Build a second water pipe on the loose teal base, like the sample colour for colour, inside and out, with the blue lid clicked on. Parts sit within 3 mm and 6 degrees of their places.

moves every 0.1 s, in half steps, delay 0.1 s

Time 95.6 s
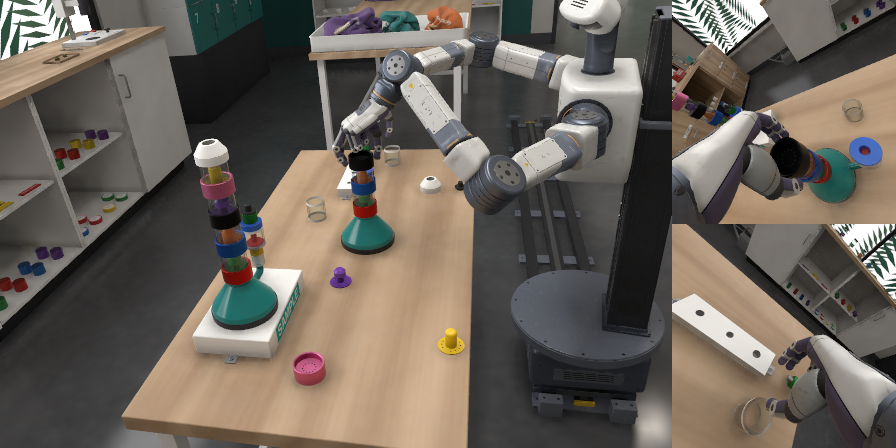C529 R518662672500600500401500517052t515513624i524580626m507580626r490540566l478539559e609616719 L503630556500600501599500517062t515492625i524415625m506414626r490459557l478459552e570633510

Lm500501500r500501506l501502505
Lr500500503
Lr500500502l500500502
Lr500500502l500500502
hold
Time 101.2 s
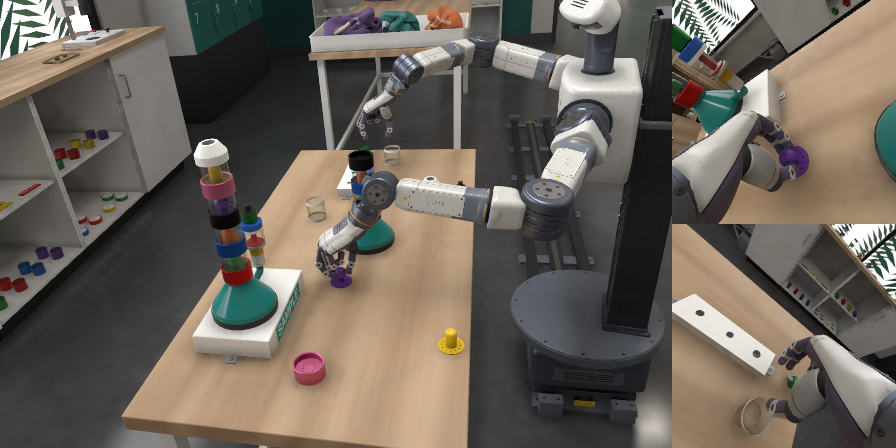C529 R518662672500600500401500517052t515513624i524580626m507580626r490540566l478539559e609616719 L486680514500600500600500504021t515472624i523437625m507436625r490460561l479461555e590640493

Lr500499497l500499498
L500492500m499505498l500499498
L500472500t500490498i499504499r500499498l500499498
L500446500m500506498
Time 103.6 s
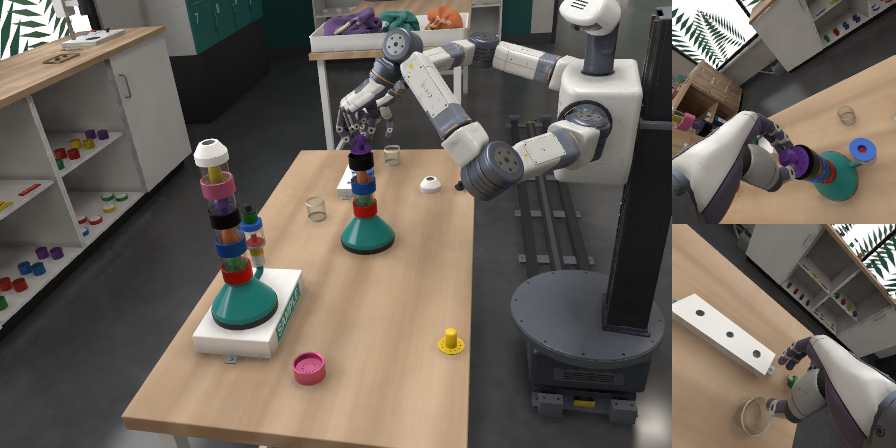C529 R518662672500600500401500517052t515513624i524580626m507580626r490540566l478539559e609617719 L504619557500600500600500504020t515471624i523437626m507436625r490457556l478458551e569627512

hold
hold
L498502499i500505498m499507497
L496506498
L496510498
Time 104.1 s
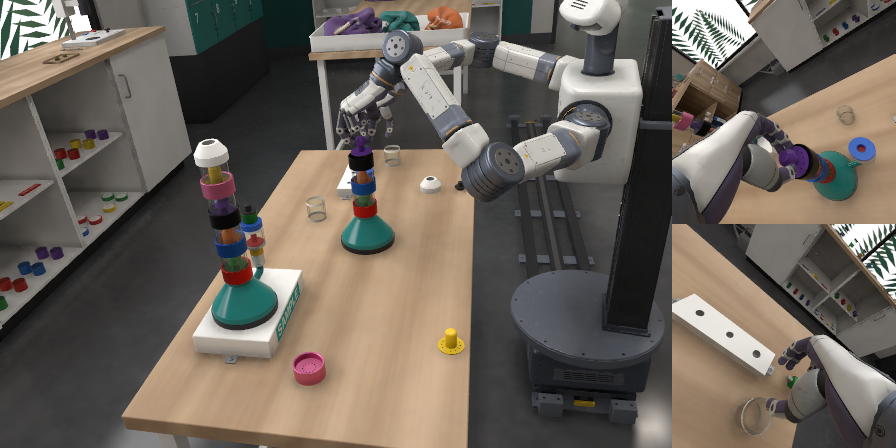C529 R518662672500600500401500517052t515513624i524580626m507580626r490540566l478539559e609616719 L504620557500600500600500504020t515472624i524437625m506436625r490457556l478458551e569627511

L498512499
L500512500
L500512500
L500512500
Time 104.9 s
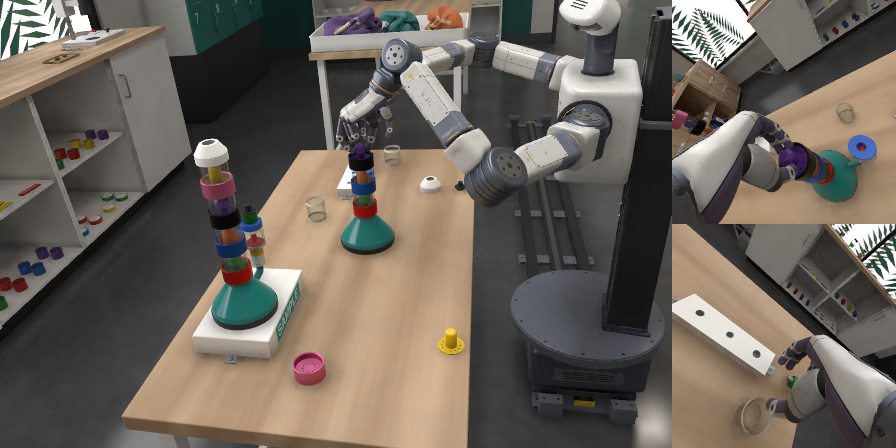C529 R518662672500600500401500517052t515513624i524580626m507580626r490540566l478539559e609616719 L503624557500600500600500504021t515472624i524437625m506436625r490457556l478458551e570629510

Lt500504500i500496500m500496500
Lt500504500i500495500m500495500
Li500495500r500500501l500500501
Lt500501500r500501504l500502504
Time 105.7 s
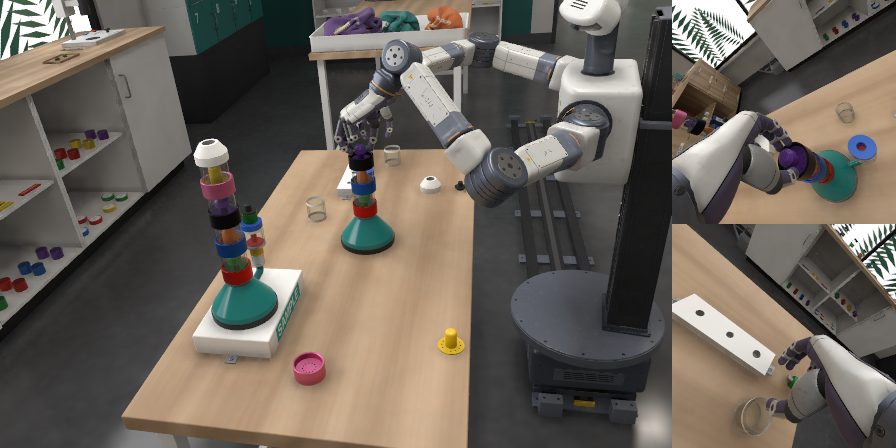C529 R518662672500600500401500517052t515513624i524580626m507580626r490540566l478539559e609616719 L503624557500600500600500504032t515477624i524430625m506430626r490460562l478460556e570629510

Li500499500r500500502l500500502
Lr500500502
R502500501t500495500i500505500m500505500 L500498500
R518502500500496500500 L500482500r500500501l501500501
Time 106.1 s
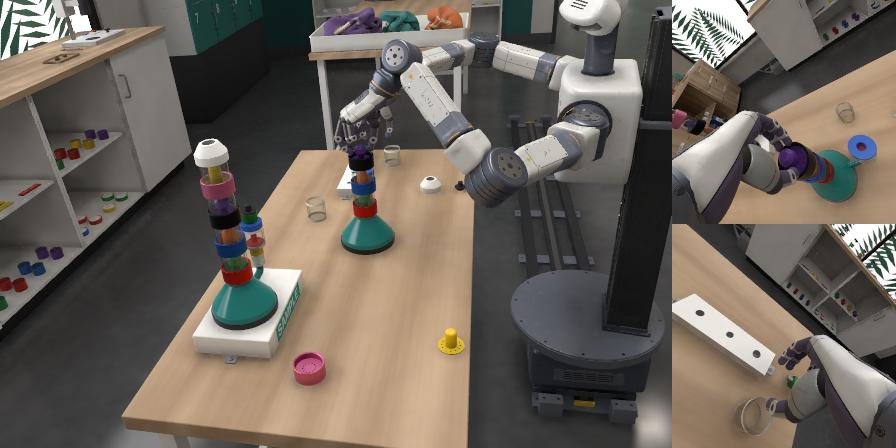C529 R518662672500600500401500517054t515513624i524581626m507581626r490540566l478539559e609616719 L503624557500600500600500504032t515477624i524429625m506430626r490459565l478460558e570629510

R537504498500492500500 L499464497t500504500i500496500m500495500
R552510499500490500500 L497470479500496500500t500516500i500484500m500483500
R556518499500490500500 L495496453502492501500t500519500i500481500m500481500l500501501
R539530497 L489524425508482502500
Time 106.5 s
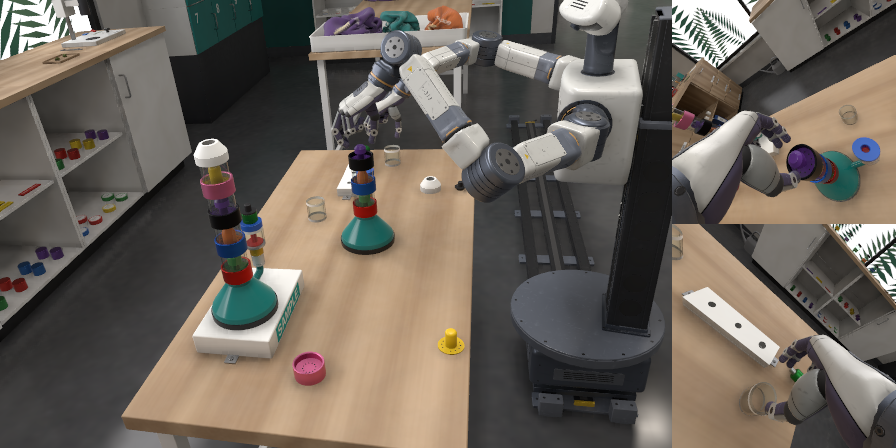C529 R527664672499600500401499511061t515509624i524585626m507585626r490540566l478539559e614617725 L503620552500600501600500506059t515490625i524415626m506416626r490460566l479461559e570627510

R517536497 L484540407514472503500
R503528499 L481544403518466505500
R500512500 L481542408518466505500
L485538414517466506500
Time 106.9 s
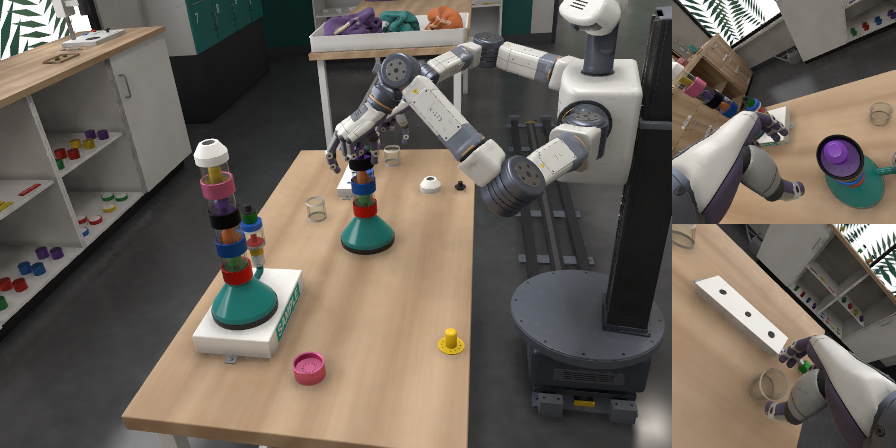C529 R529669671500600500401500510061t515509624i524585626m507585626r490540566l478539559e614619727 L499628534497599512596500527072t515496624i524410625m506410626r490460566l479461560e579632501

L485538414515464505500
L484538416514464507500
R500500500500498500500 L481538417516466508500
L482534419515466510500
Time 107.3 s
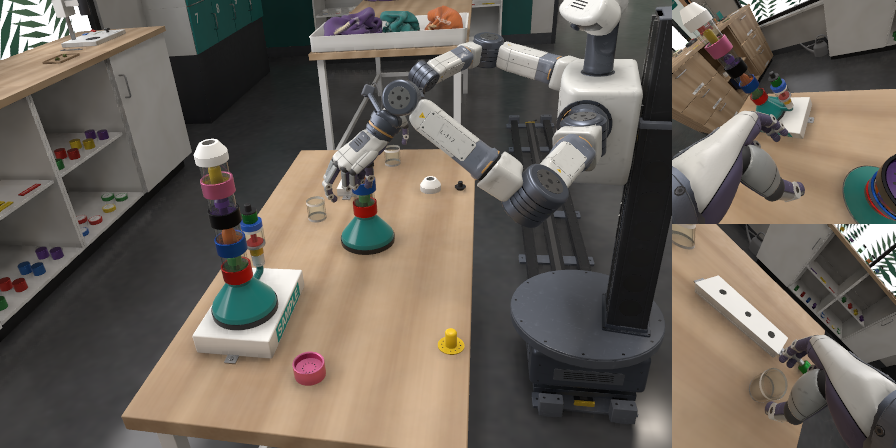C529 R529669671500600500400500510061t515509624i524585626m507585626r490540566l478539559e614619727 L495635518488597521587500550072t515497624i524410625m506410626r490460566l479461560e588634494

L483532422515466510500
L483534422512464511500
L483534422512466513500
L483534422512466513500
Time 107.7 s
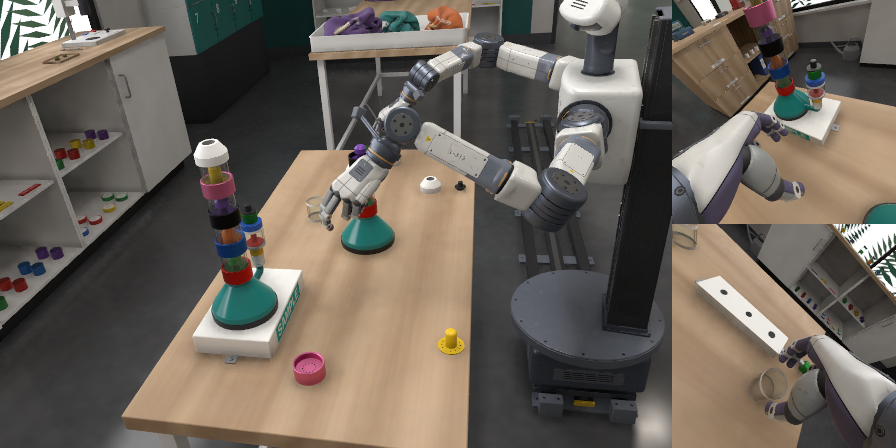C529 R529669671500600500400500509061t515509624i524585626m507585626r490540566l478539559e615619727 L491643500474593526571500571072t515497624i524410625m506410626r490460566l479461560e594634490

L483532422512466513500
L480532423511464514500
L480532423510464516500
L480534423510464516500
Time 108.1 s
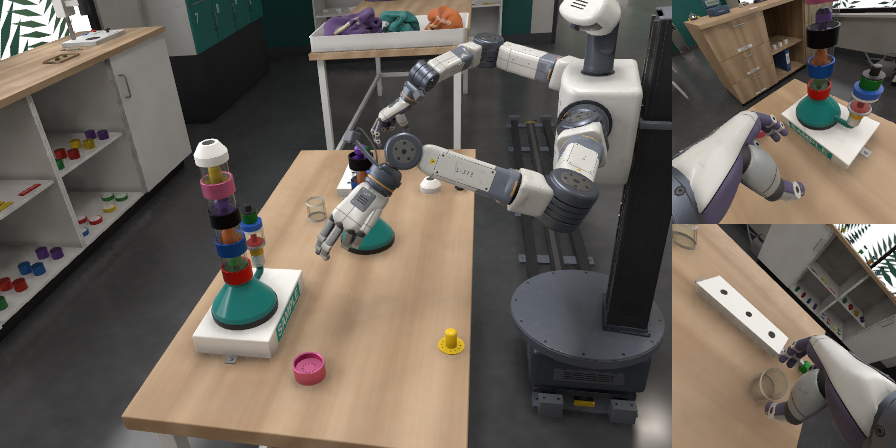C529 R529669671500600500400500509061t515509624i524585626m507585626r490540566l478539559e615619727 L487648487461588526554500584072t515497624i524410625m506410626r490460566l479461560e598634488

L480534423507466517500
L480536423505466516500
L479536422505466516500
L478538419504464518500
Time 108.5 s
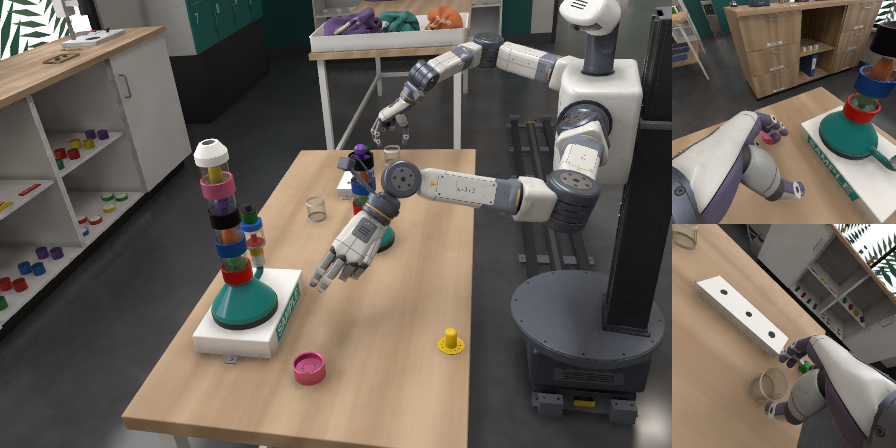C529 R529669671500600500400500509061t515509624i524585626m507585626r490540566l478539559e615619727 L482655471446582519533500595072t515497624i524410625m506410626r490460566l479461560e598634488

L476538419504464518500
L476542419504464518500
L474546418502466519500e464516518
L474552422499470515500e459516524
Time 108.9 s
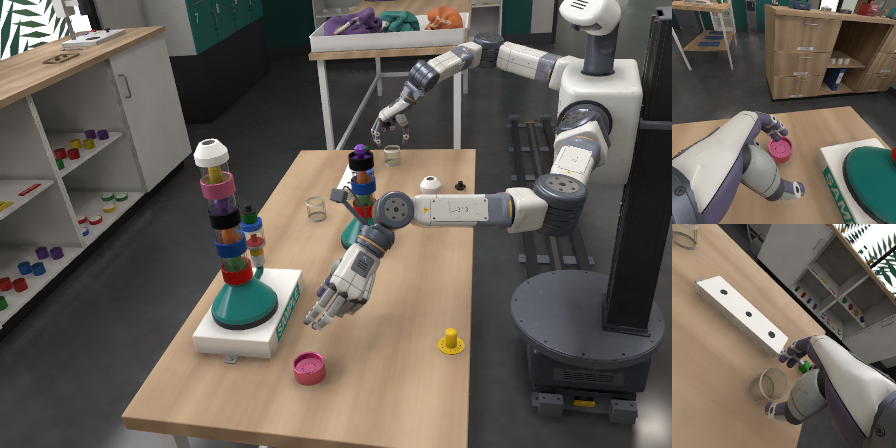C529 R529669671500600500400500509061t515509624i524585626m507585626r490540566l478539559e615619727 L476663453433574506509499600072t515497624i524410625m506410626r490460566l479461560e593637491

L477552430500474513500
L483552453500482509500
L492550476
L498532495
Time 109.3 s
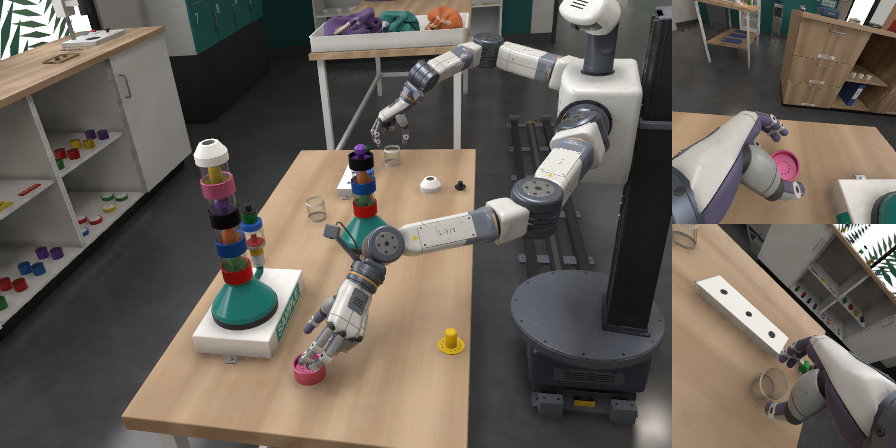C529 R529669671500600500400500509061t515509624i524585626m507585626r490540566l478539559e615619727 L473673443428569498497499600072t515497624i524410625m506410626r490460566l479461560e586641496

hold
L500500500
hold
hold
R499502502t500501500i500499500m500499500 L500502500t500499500i500501500m500501500
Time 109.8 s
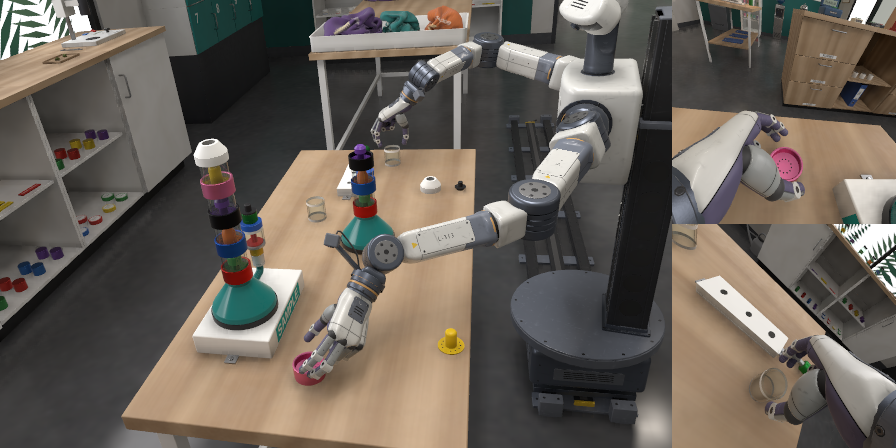C529 R529669671500600500400500509061t515509624i524585626m507585626r490540566l478539559e615619727 L473675443428569498496500600072t515497624i524410625m506410626r490460566l479461560e585641496

R499504502 L500504500
R497508501t500504500 L500508500t500497500i499502500
R498512499t500508500i500497500m500497499r500500498l500500498 L500512500t500493500i499504500m500503499r500500499l500499498
R500514500t500502500i500499500m500499500r500500501l501500500 L500514500t500499500i500501500m500501500r500500501l500499500
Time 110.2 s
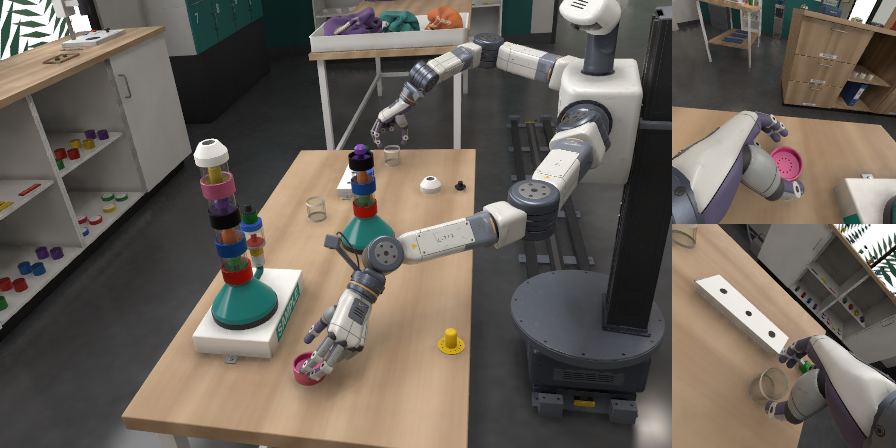C529 R529670671500600500400500509054t515514624i524583626m507583625r490540565l478539558e614620727 L473677443428569497496500600064t515492624i523413625m506412625r490460565l478461559e585642496

R502512501t500499500i500499500m500499500r500500501 L500512500t500501500i500501500m500501500r500500501
R500512500t500498500i500498500m500498500l500500501 L500512500t500501500i500501500m500501500
R500512500m500498500 L500512500
R500512500t500501500i499500500m500499500 L500514500l501501500
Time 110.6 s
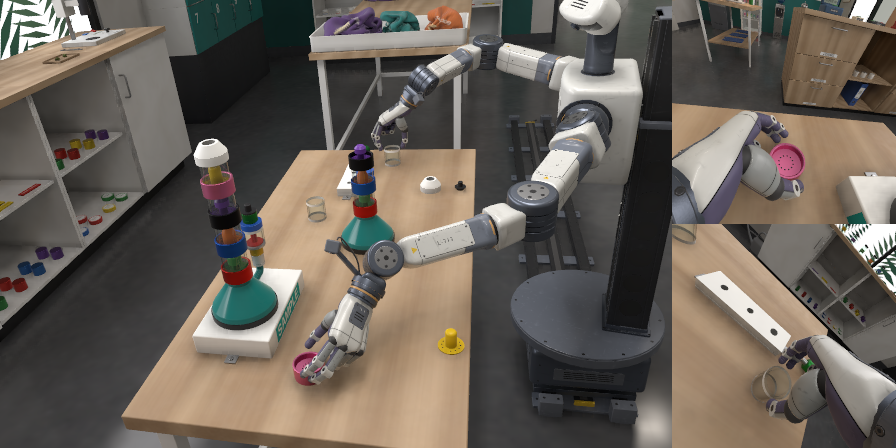C529 R529673671500600500400500509054t515513624i524581626m507581625r490540566l479539559e614621727 L473679443428569497496500600065t515493624i523414625m506413625r490460566l478460560e585642496

R500512500t500506500i500498500m500498500r500500499l500500499 L500512500t500495500i500503500m500502500r500500499l501500499
R500512500498500499500t500501500i500499500m500499500r499500500l501500500 L500512500t501500500i500501500m501500500l501500500
R500512500t500504500i500497500m500497500r500500499 L500512500t500496500i500503500m500503500l500500499
R500512500t500499500i500499500m500499500r500500501l500500501 L499512502t500501500i500501500m501500500l500500501
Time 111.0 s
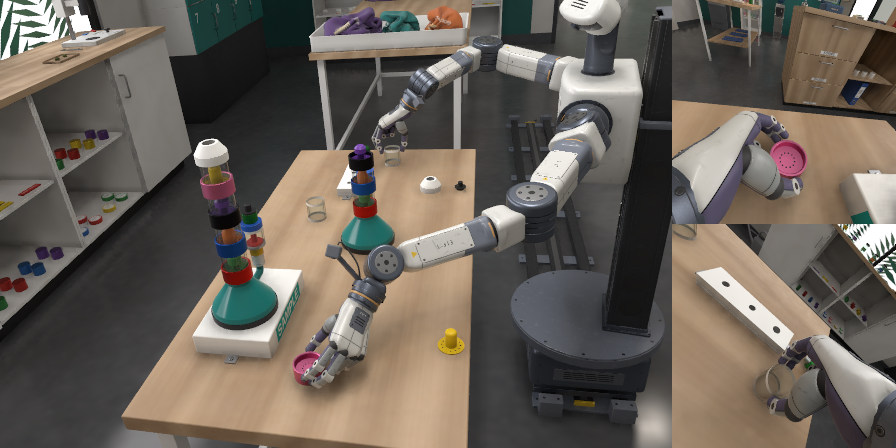C529 R529675671500600499400500509049t515515624i524580626m506580625r490540566l479539559e614622727 L473681443428569497496500600061t515491624i523416625m506414625r490460566l479461559e585643497

Ri500499500 L500508500t500495500i500502500m500502500l500501500
L500504500t499500500i501500500l500500501
Lt500501500
Rt500504500i500495500m500495500 Lt500496500i500505500m500504500
Rt500505500 Lm500505500
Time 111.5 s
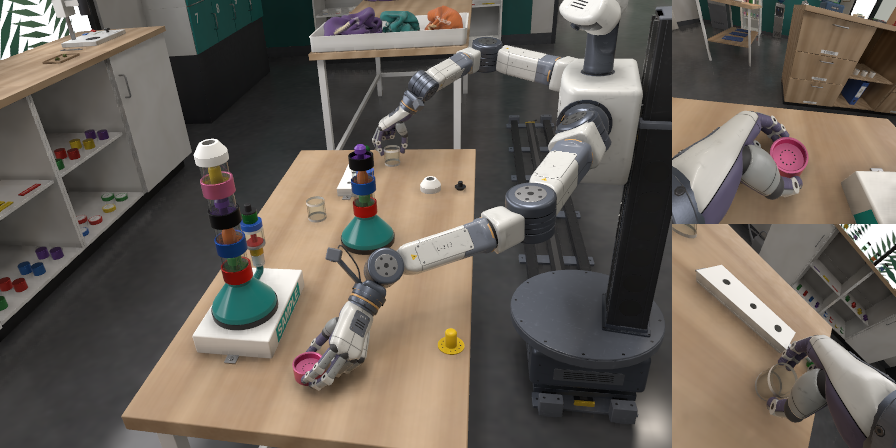C529 R529676671500600499400500509049t515515624i524579626m506579625r490540566l478539560e614623727 L473682443428569497496500600058t515490625i524417625m506416625r490460566l479461560e585644497

Ri500495500m500495500 Li500505500m500505500
Rt500503500i500499500m500499500r500500499 Lt500498500i500501500m500501500l500500499
Rt501508499i500497499m500498499r500500498l501500498 Lt500493500i499502500m500502500r500500499l500500498
Rt501513498i499495499m500496498r500500497l501500497 Lt501488499i499505500m500504499r500500497l501500497
Rr500500497 Lt501487499
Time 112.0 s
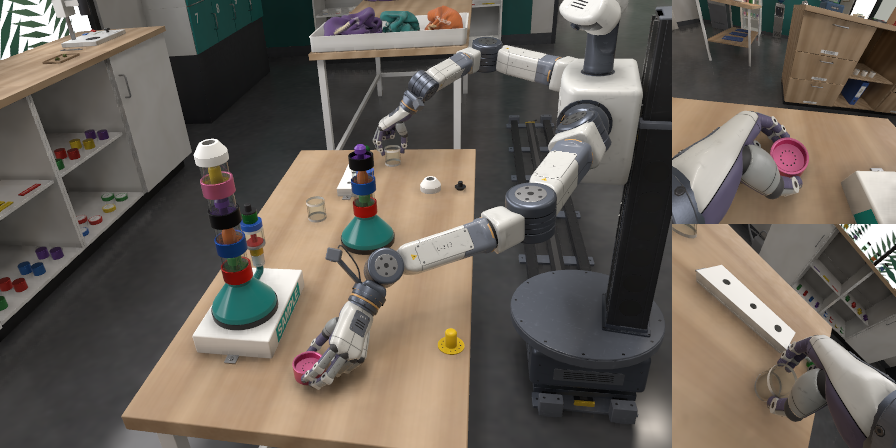C529 R529676671500600499400500509044t515517624i524576625m506576625r490540564l479539558e614623727 L473682443428569497496500600054t515488625i524419626m506419625r490460564l479461558e585644497

Rt501512498i499493499m500494499r500500497l501500497 Li500507499m500506499r500500497l501499497
Rr500500497 Lr500500497
Rr500500497l500500498 Ll500500498
Rr500500497l500500498 Lr500500497l500500498
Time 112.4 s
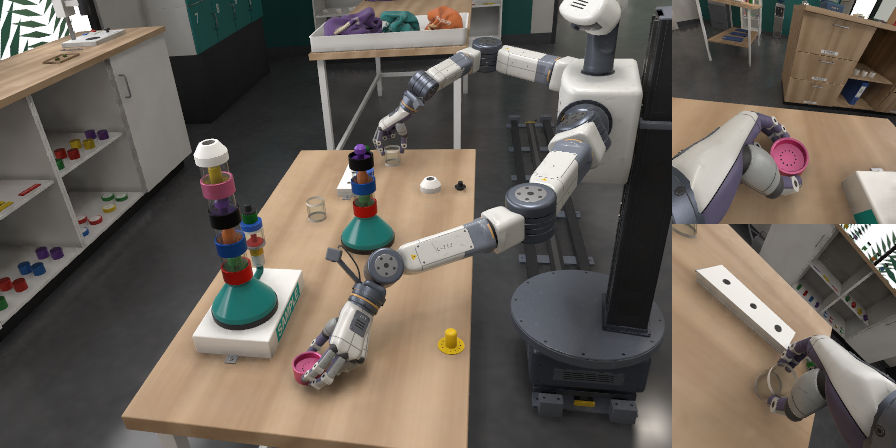C529 R529676671500600499400500509043t515518624i524576625m507576625r490540561l479539555e614623727 L473682443428569497496500600053t515487625i524420625m506419625r490460561l479460555e585644497

hold
R500492500r500501497l500501498 L499492502r500499497l500499498
R500472500 L503476504
R500446500 L509464518498504499500
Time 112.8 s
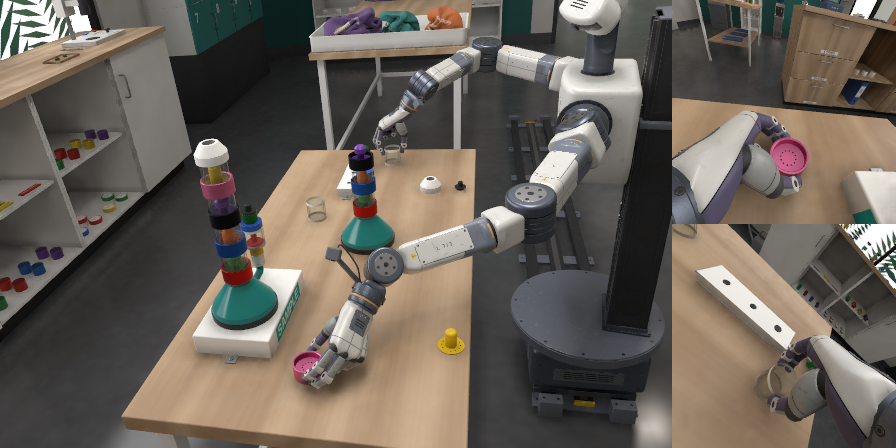C529 R529674671500600499400501509043t515518624i524576625m507576625r490541558l479540553e614622727 L473681443428569498496500600053t515487625i524420625m506419625r490459558l479459553e585643496

R500422500r499501499l500501499 L520460544498510499500r499499499l500499498
R500408500 L532462570500516500500
R500406500502500501500 L539468587501520498500
R502420501t500512498r500502499l500501499 L543474593501524498500r500499499
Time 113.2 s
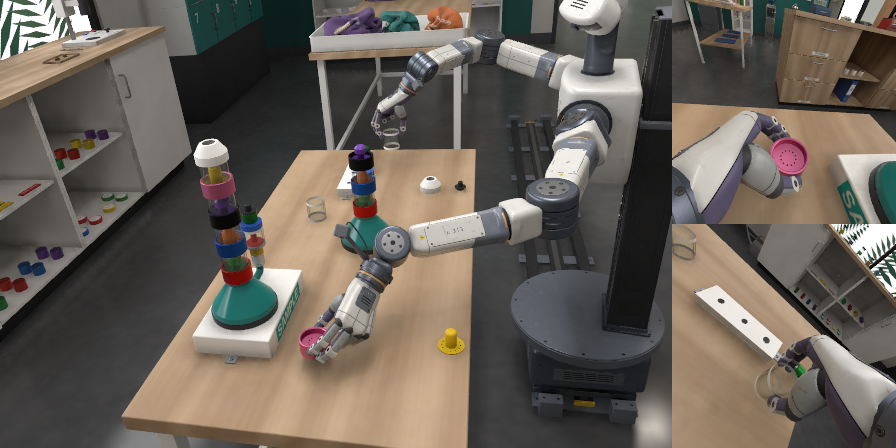C529 R529657671500600500400500509043t515518624i524576625m507576625r490541557l478541552e615614726 L478673455428570503505501600053t515487625i524420625m506419625r490458557l478458551e596637489

R500438500 L543478598501526498500
R500460500 L544478596501526498500
R500480500 L543480598502528496500
L541482597501528498500e549474487
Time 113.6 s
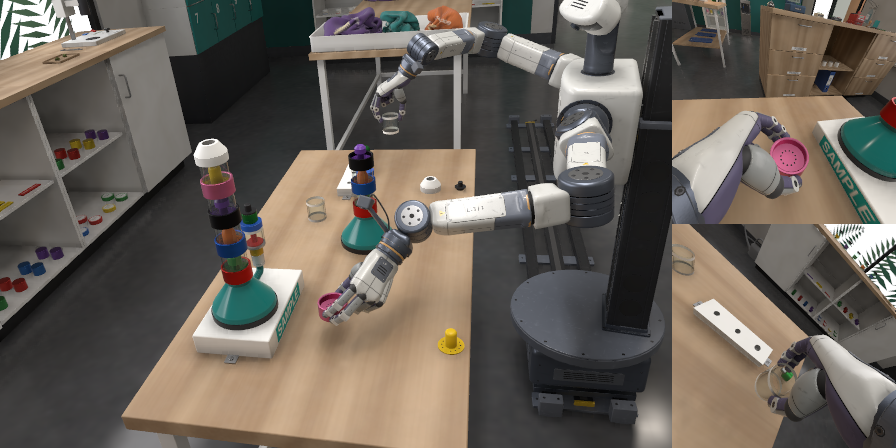C529 R529648671500600500400500509043t515518624i524576625m507576625r490543556l478542551e616610725 L487669475431571515523501597053t515487625i524420625m506420625r490458556l478458551e608629484

L540482598501528498500e546480489
L540482598501528498500e538484492
L540482598501528498500
L539484596501526498500
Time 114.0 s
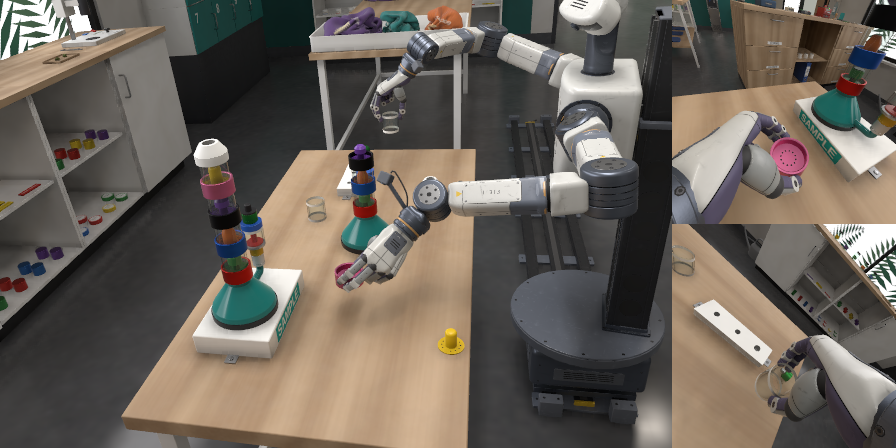C529 R529648671500600500400500509043t515518624i524576625m507576625r490543556l478542551e615610725 L495665495436571528540501592053t515487625i524420625m506420625r490458556l478458551e616625482

R500500500 L536486590501522498500
L528488577501518498500
L522490558
L514494538500506500500
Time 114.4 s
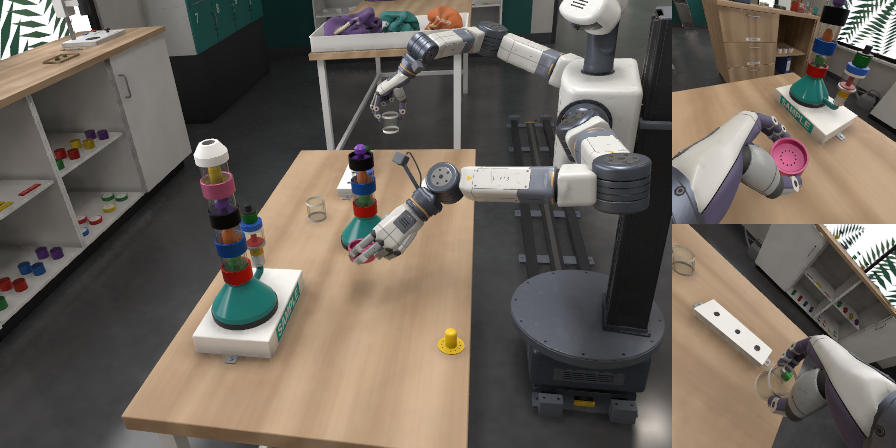C529 R529648671500600500400500509043t515518624i524576625m507576625r490543556l478542551e615610725 L502663511440572535551500586053t515487625i524420625m506420625r490458556l478458551e620623482

L506496519
hold
hold
hold
R500496500 L500496500
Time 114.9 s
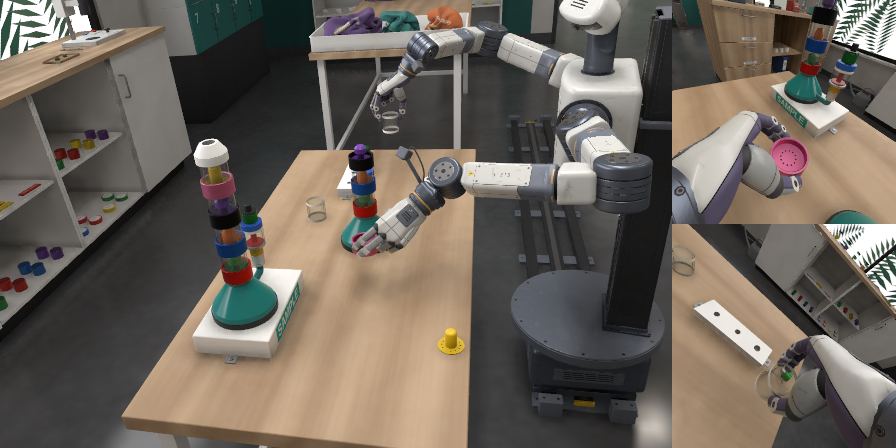C529 R529648671500600500400500509043t515518624i524576625m507576625r490543556l478542551e615610725 L503662513440572536552500585053t515487625i524420625m506420625r490458556l478458551e620623482

R500486500e501484498 L500486500e500488500
R500472500e500468500 L500472500e500472500
R500456500e500456500 L503456499e500456500
R500444500t502512498e500450500 L502444501e500452500
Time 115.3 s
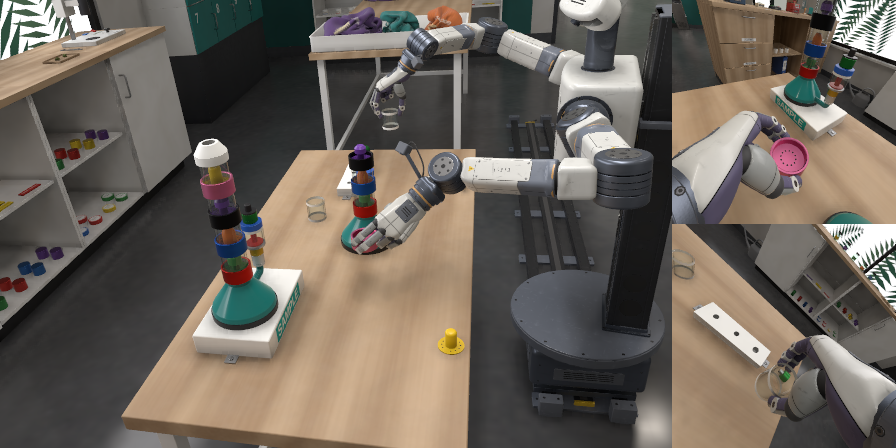C529 R529643671500600500400500509043t515518624i524576625m507576625r490543556l478542551e616605724 L503657513440572536552500586053t515487625i524420625m506420625r490458556l478458551e620619482

R500440500e501446498 L500438500e500450500
R500446500e501450498 L500446500e500452500
R500454500e500456500 L500456500e500454500
R502458501e500456500 L500458500e500456500
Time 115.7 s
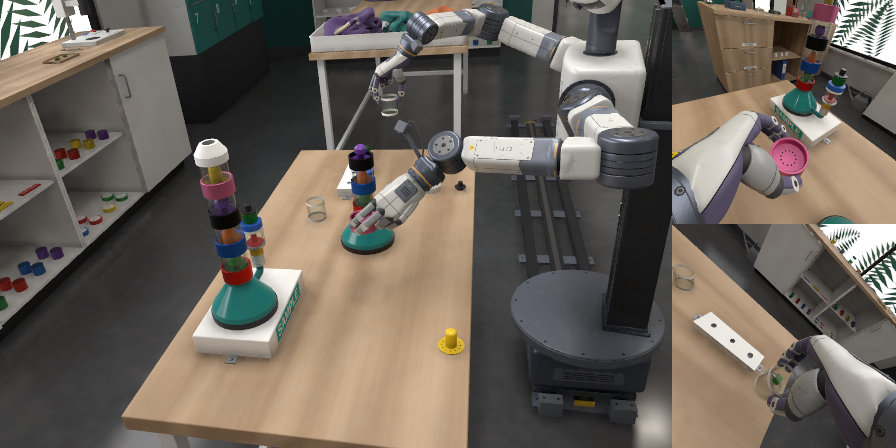C529 R529631671500600500400500509043t516518624i524576625m507576625r490543556l478542551e616595724 L503645513440572536552500586053t515487625i524420625m506420625r490458556l478458551e620609482

R500458500e500456500 L500456500e500456500
R500458500e500456500 L500456500e500456500
R500458500e500458500 L500458500e500456500
R500466500e499462502 L500466500e500458500
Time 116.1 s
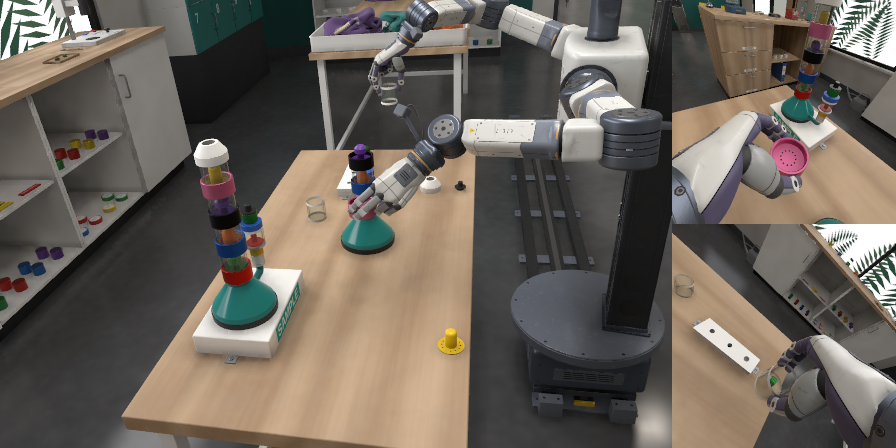C529 R529623671500600500400500509043t516518624i524576625m507576625r490543556l478542551e616586724 L503637513440572536552500585053t515487625i524420625m506420625r490458556l478458551e620600482

R500478500e499472502 L500480500e500468500
hold
hold
R500500500
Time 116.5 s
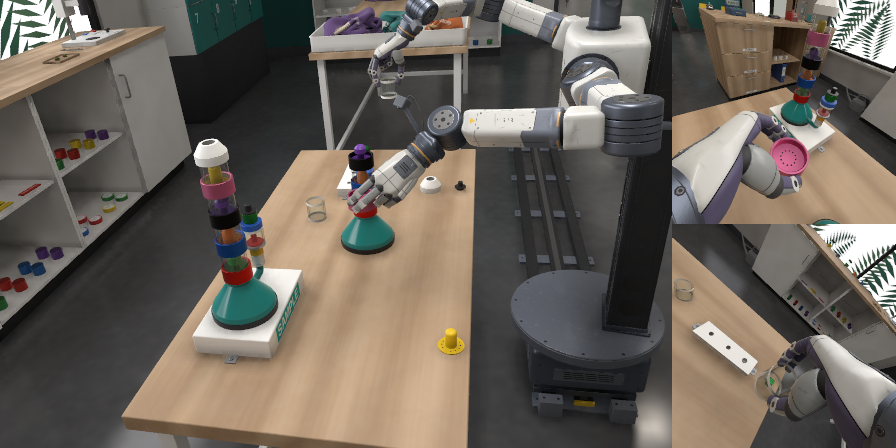C529 R529621671500600500400500509043t516518624i524576625m507576625r490543556l478542551e615582724 L503635513440572536552500585053t515487625i524420625m506420625r490458556l478458551e620596482

hold
hold
B500500501
B500500508
B500500520
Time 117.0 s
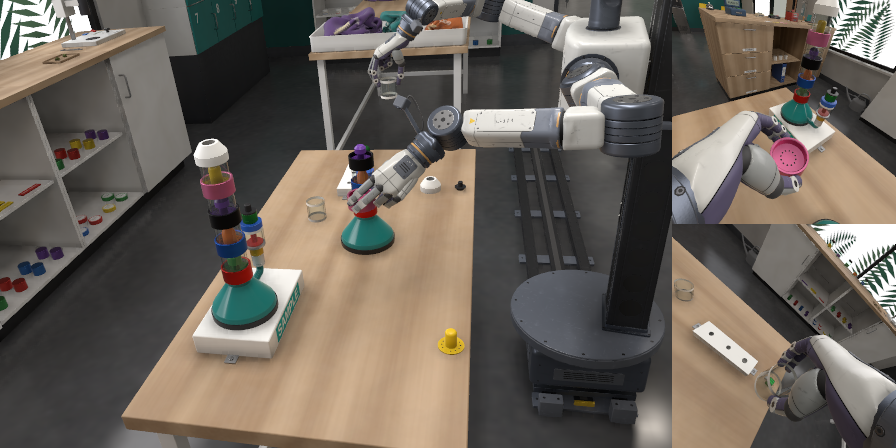C529 R529621671500600500400500509043t516518624i524576625m507576625r490543556l478542551e615582724 L503635513440572536552500586053t515487625i524420625m506420625r490458556l478458551e621596482

Rt500512498 B500500533
B500500545
B500500556
B500500565
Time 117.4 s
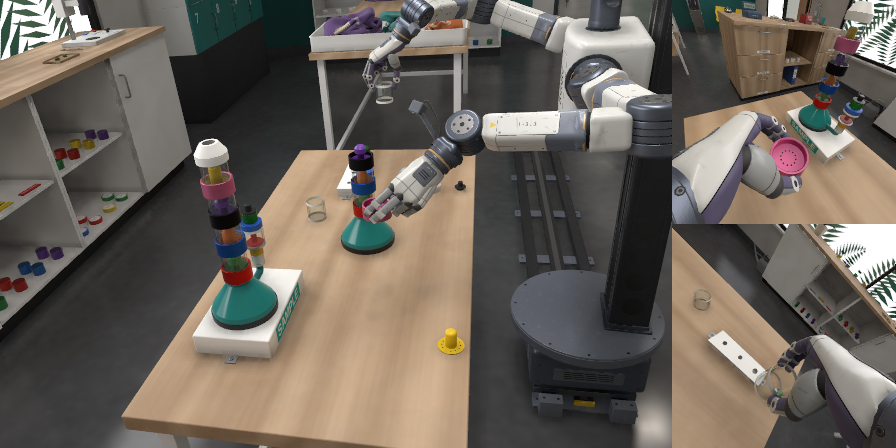C529 R523621655500600500400500498043t515518624i524576625m507576625r490543556l478542551e601582716 L515635495436572529542500591053t515487625i524420625m506420625r490458556l478458551e638596476

B500500571
B500500574
B500500574
B500500574
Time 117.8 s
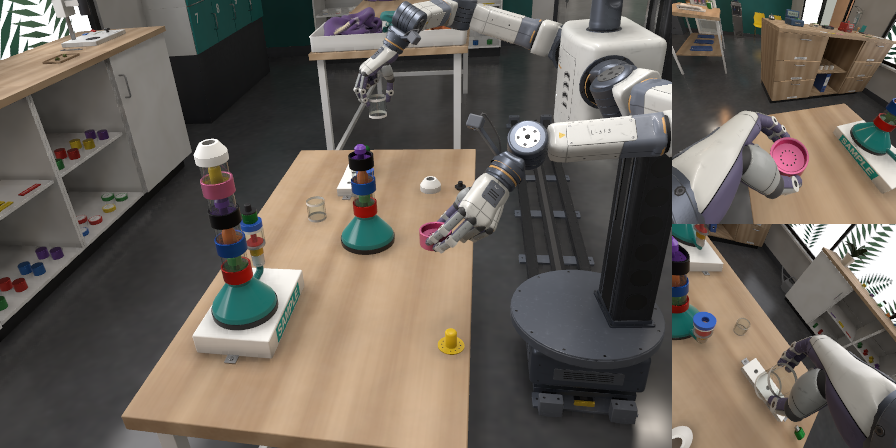C529 R517621621500600500403500477043t515518624i524576625m507576625r490543556l478542551e579582697 L544635464432572515521500598053t515487625i524420625m506420625r490458556l478458551e668596472

B500500570
B500500565
B500500555
B500500545
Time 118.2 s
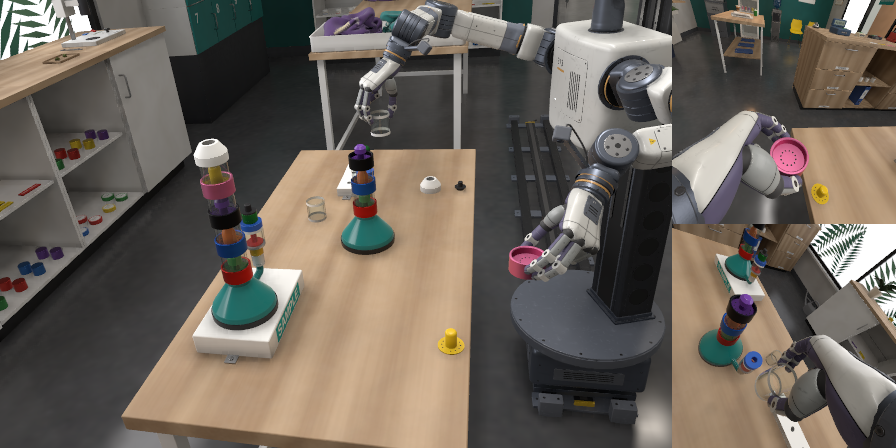C529 R519621589500600500410500457043t515518624i524576625m507576625r490543556l478542551e564582678 L577635440430571500501500600053t515487625i524420625m506420625r490458556l478458551e696596474

B500500533
B500500520
B500500508
hold
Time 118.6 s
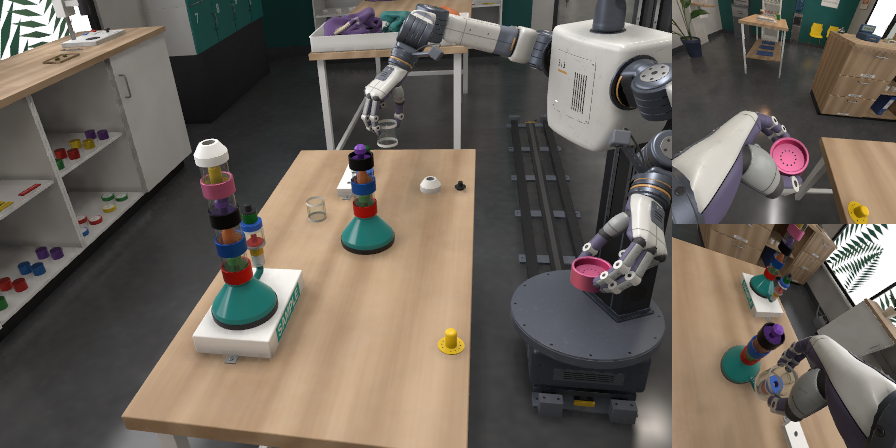C529 R521621576500600500414500449043t515518624i524576625m507576625r490543556l478542551e560582670 L592635433430571494492500600053t515487625i524420625m506420625r490458556l478458551e705596476

hold
hold
hold
R492482494500502500500
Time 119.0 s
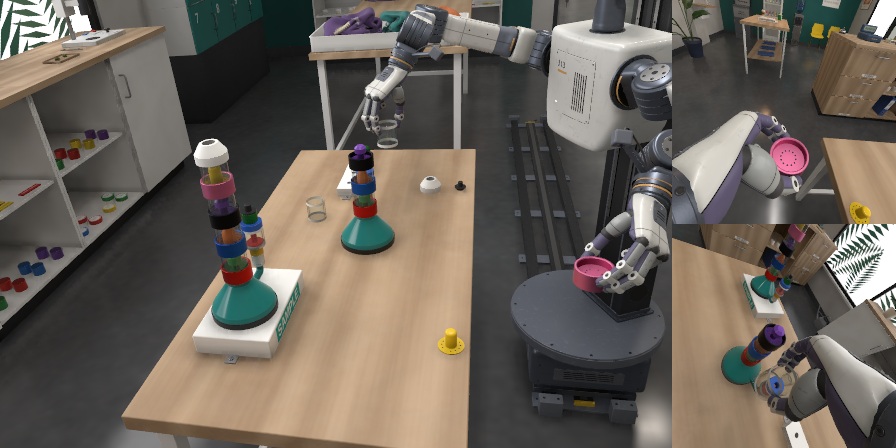C529 R521621577500600500414500449043t515518624i524576625m507576625r490543556l478542551e560582670 L592635433430572494492500600053t515487625i524420625m506420625r490458556l478458551e705596476

R481464488
R467446472500506500500
R455440455500508500500
R446444437500510500500
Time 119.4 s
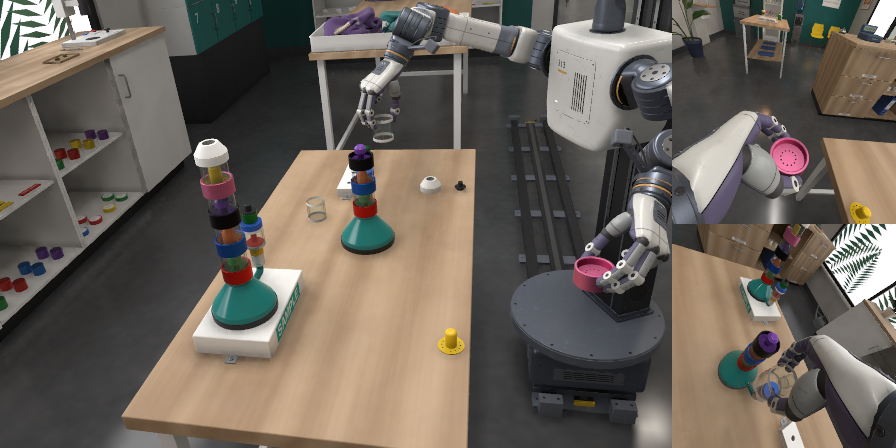C529 R516613573500600500412500452043t515518624i524576625m507576625r490543556l478542551e560579662 L592635433430572494492500600053t515487625i524420625m506420625r490458556l478458551e705596476

R445458427500510500500
R453476429499510502500
R463494441499508502500
R478516464
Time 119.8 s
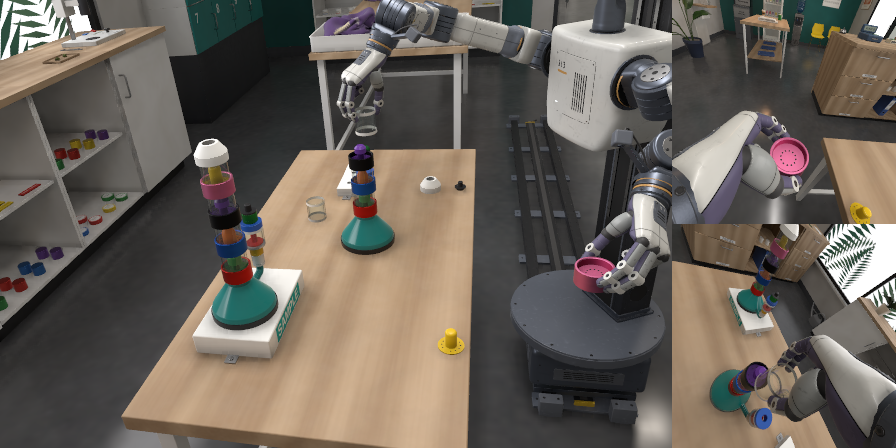C529 R506606559501600500409501457043t515518624i524576625m507576625r490543556l478542551e563577641 L592635433431572494492500600053t515487625i524420625m506420625r490458556l478458551e705596476

R489528486
R496522498
hold
R501500498
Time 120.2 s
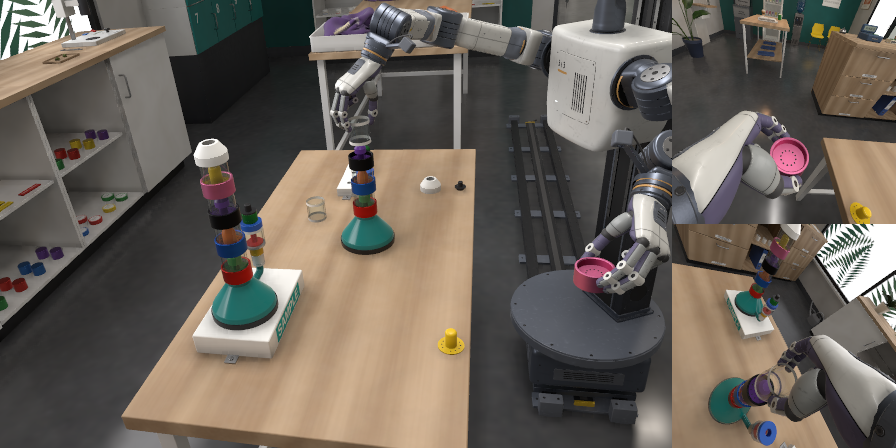C529 R504610556500600500409500459043t515518624i524576625m507576625r490543556l478542551e563579639 L592635433431572494492500600053t515487625i524420625m506420625r490458556l478458551e705596476

hold
hold
R499502502
R499506502
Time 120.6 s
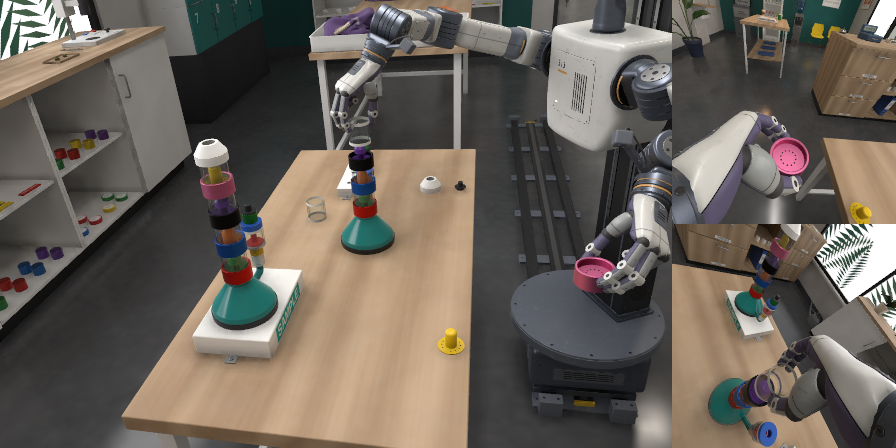C529 R504610556500600500409500459043t515518624i524576625m507576625r490543556l478542551e563579639 L592635433430572494492500600053t515487625i524420625m506420625r490458556l478458551e705596476

R499508502
R499510502
R499512502
R499512502
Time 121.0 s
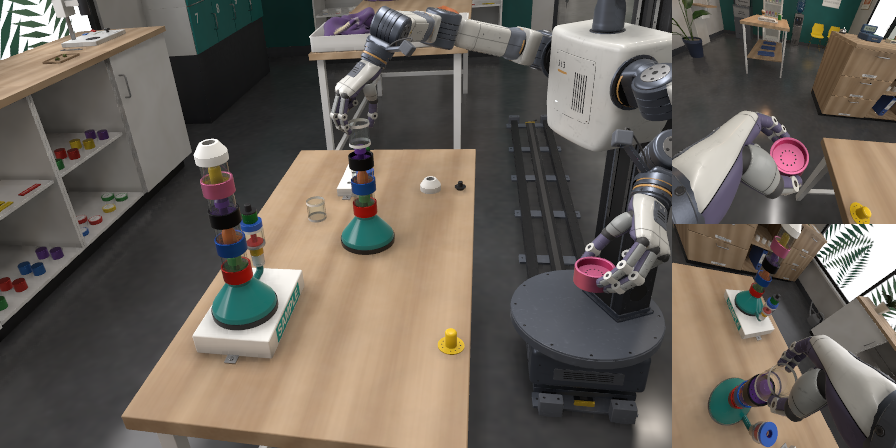C529 R504612556500600500409500459043t515518624i524576625m507576625r490543556l478542551e563580640 L592635433430572494492500600053t515487625i524420625m506420625r490458556l478458551e705596476

R500512500
R500512500
R500512500
R500512500
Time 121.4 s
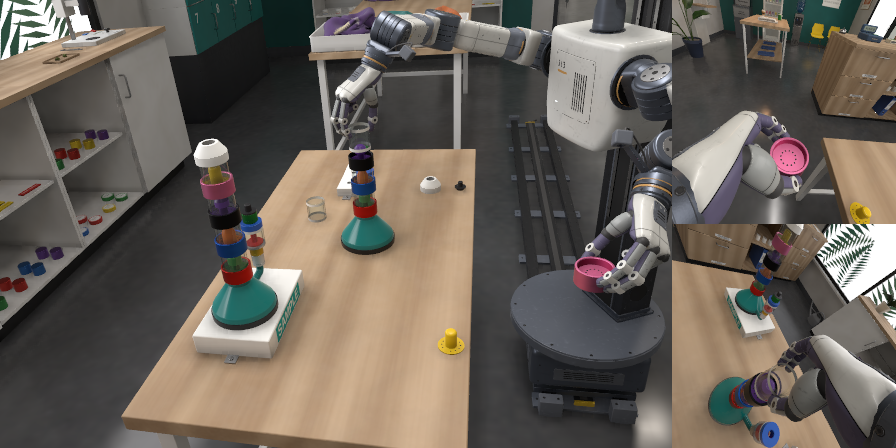C529 R504614556500600500409500459043t515518624i524576625m507576625r490543556l478542551e562581640 L592635433430572494492500600053t515487625i524420625m506420625r490458556l478458551e705596476

R500512500
R500512500
R500510500
R500512500
